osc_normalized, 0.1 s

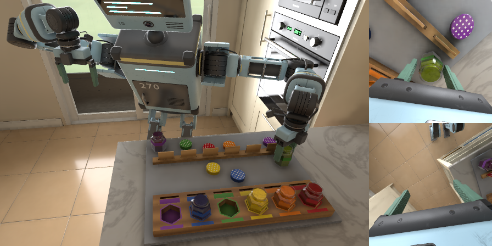R 360 -222 255, 0 0 -100, 0 100 0, 110. L 384 532 57, 0 0 -100, -70 71 0, 66. Base. Camera 1033 298 608, -80 -16 -58, -19 98 0

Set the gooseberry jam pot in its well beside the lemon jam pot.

[0.000, 0.000, 0.000, 0.000, 0.000, 0.000, -1.00, 0.000, 0.001, -0.005, 0.000, 0.000, 0.000, 0.19, 0.000, 0.000, 0.000]
